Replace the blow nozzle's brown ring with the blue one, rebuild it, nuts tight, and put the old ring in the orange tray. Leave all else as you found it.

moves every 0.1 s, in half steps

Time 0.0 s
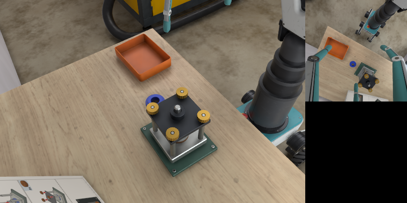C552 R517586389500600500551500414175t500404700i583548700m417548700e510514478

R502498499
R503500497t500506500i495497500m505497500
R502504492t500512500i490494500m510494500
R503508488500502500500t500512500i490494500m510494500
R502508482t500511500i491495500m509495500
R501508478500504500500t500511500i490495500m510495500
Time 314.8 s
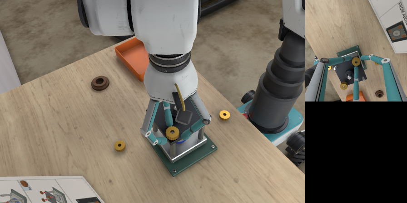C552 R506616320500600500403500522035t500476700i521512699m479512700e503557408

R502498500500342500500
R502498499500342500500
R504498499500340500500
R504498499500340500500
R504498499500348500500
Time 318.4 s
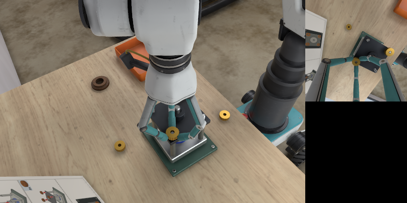C552 R506616320500600500592500540022t500483699i515509699m485509699e503554409

R502498499500644500500
R504498499500644500500e505486495
R504498499500644500500
R504498501500646500500
R502498500500646500500
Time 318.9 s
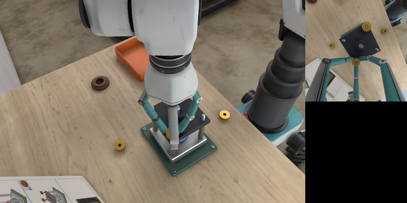C552 R506616320500600500583500443022t500483699i515509699m485509699e504552409

R502498500500646500500
R502498499502636500500
R502498499502600500500
hold
hold
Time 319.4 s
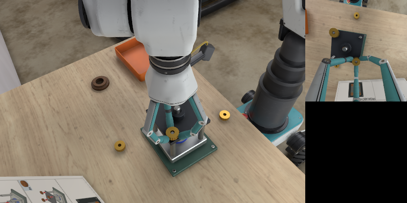C552 R506616320500600500515500401022t500483699i516509699m485509699e505550409

Rt500510497m513490494
hold
hold
R504498501500494500500t500505499i493497498m507495498
R504498501500482500500t500501500i500501500m500500501
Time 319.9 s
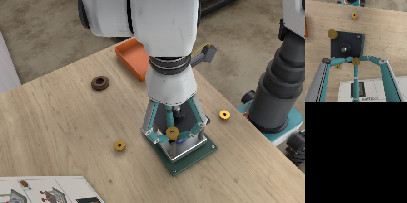C552 R506616320500600500513500401023t500482699i516509699m485509699e505550409

R504498501500440500500t500499500i501501500m499501500
R502498500500396500500t500499500i502500500m499501500
R502498499500364500500t500498500i502500500m499501500
R502498499500350500500t500497500i502501500m498502500
R504498499500344500500t500496500i503502500m497502500
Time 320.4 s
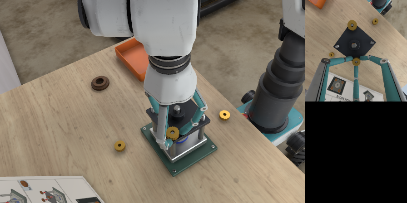C552 R505616320500600500572500431028t500479699i518510700m483510700e504551409

R504498499500342500500i503502500
R504498501500340500500m498501500
R502498500500340500500t500499500
R502498500500340500500
R502498499500340500500
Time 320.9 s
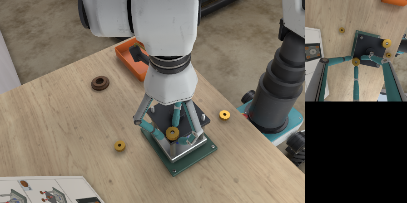C552 R505616320500600500594500534035t500476699i521512700m480512700e504554409

R504498499498340500500
R504498499500340500500
R504498501500340500500
R502498500500340500500
R504498501500342500500
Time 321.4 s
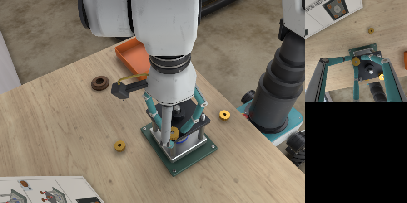C552 R506616320500600500510500600035t500476699i521512700m479512700e503556408

R502498500498342500500
R502498499498340500500
R502498499500340500500
R502498499500340500500
R504498499500340500500
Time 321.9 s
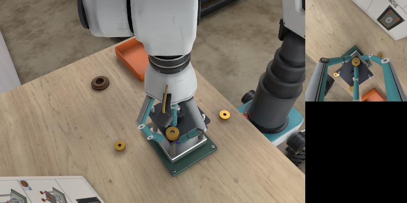C552 R505616320500600500415500553035t500476699i521512700m479512700e503557408

R504498501500340500500
R504498501500340500500
R502498500500342500500
R502498499500342500500
R502498499500340500500
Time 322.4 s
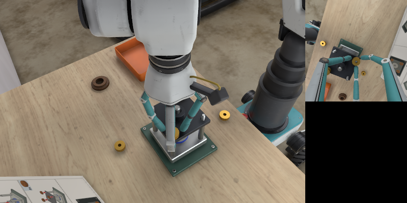C552 R505616320500600500415500447035t500476699i521512700m479512700e503558408

R504498499500348500500
R504498499500390500500
R504498501500438500500
hold
R502498500
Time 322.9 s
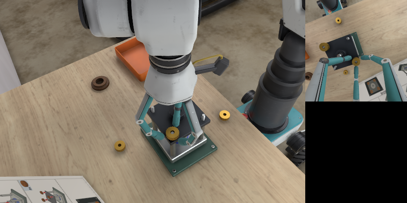C552 R506616320500600500470500405035t500476699i521512700m479512700e503559408

hold
hold
hold
R504498499500504500500t500504501i495497500m505497500
R504498499500510500500t500504501
R504498499500524500500t500505500i495497500m505497500
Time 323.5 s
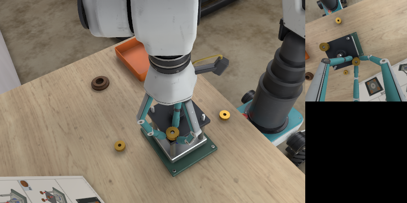C552 R506616320500600500468500405027t500479700i517510700m483510700e503559408

R502498499500540500500t500502499i499499499m501499499
R502498500500574502500t500506498i494497498m507496498
R502498500500606502500t500510496i487493495m513492495
R504498501500630500500t500512496i484492494m515490494
R504498499500640500500
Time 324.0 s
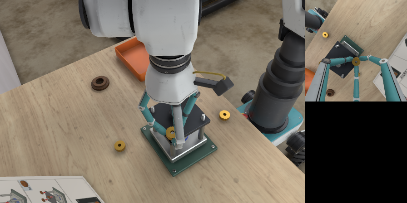C552 R506616320500600500418500442023t500482699i516508699m486510699e503559408

R502498499500644500500
R502498499500644500500t500511497i484492495m514490495
R502498499500644500500
R502498499500644500500t500512496i484492494m515489494e502492499
R504498501500644500500i484492494
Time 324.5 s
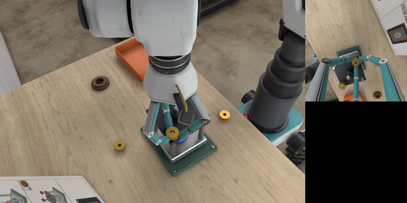C552 R505616320500600500408500538022t500482699i515508699m485509699e503558408

R504498501500646500500t500513496i484492494m517489493
R504498501500646500500i483491494
R502498499500646500500
R502498499500644500500t500513496i482491493m517488493
R502498499502644500500t500514496m518488493
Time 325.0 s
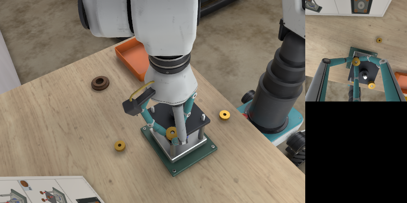C552 R506616320500600500484500599022t500483698i515508699m485509699e503556409

R504498499502644500500
R504498499500646500500i481490493m519488492
R504498501500646502500m519487492
R502498500500646500500t500514496i480489492m520487492
R502498499500644500500
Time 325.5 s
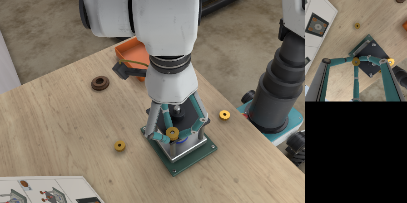C552 R506616320500600500575500566022t500483699i515508699m485509699e503555409

R502498499500644500500
R502498499500644500500
R502498499500646500500
R502498499500646500500
R502498500502646500500
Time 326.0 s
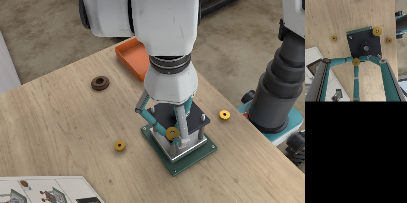C552 R506616320500600500596500471022t500483699i516508699m486510699e504554409

R502498500502644500500e507486498
R502498500500644500500
R504498501500644500500t500515495i479490492m519486492
R502498500500638500500
R502498499500600500500
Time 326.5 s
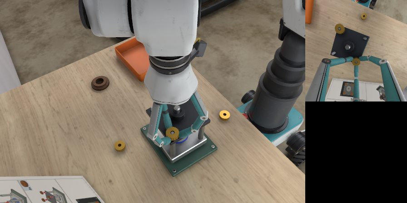C552 R506616320500600500528500404022t500483699i515508699m486509699e504551409

R502498499500558500500
hold
hold
hold
hold
hold
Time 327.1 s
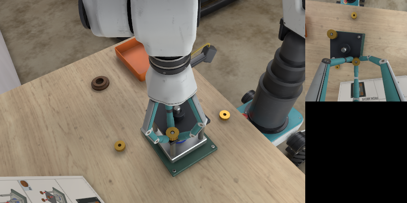C552 R506616320500600500512500401022t500483699i515508699m485509699e504550409

R502498500500494500500t500508498i489495497m510493497
R502498500500480500500t500500501i500500501m500500501
R502498500500440500500t500499500i501500500m499500500
R502498499500396500500t500498500i501500500m499501500
R504498499500364500500t500498499i502500499m499501499
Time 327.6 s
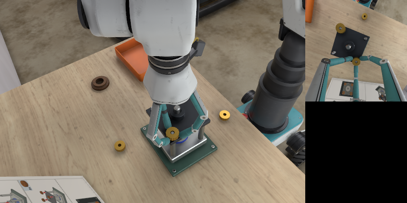C552 R505616320501600500547500412027t500480699i517510700m483509700e504551409

R504498499500348502500t500497499i502500499m498502499
R504498501500342502500i503501499m497502499
R504498501500342502500t500498500i503502500m497502500
R502498500500342500500t500498501m497501501
R504498499500340500500
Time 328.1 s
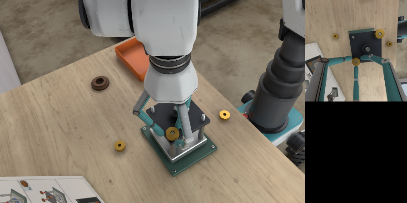C552 R505616320500600500600500501034t500477699i521512699m479512699e504553409

R502498499500340500500
R504498499500340502500
R504498499500340502500
R504498501500340500500
R502498500500340500500
